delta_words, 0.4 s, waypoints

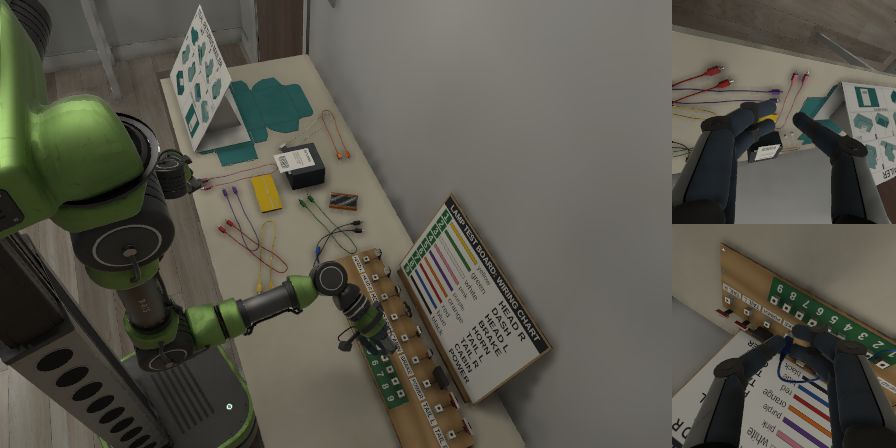R 185 1095 444, 40 90 -19, -68 43 60, 5, tips 0 -7 146, 12 17 147, -12 12 145. L -325 1085 928, 15 88 46, -53 -32 79, 18, tips 0 18 145, 12 -17 146, -12 -17 146. Base. Camera 1252, 6 81 59, 100 -7 0

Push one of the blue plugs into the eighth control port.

R right 41 down 54 near 35 tipaway 14 cw 9 tipright 7 close 5t500513494m500479490 L right 0 B500500500
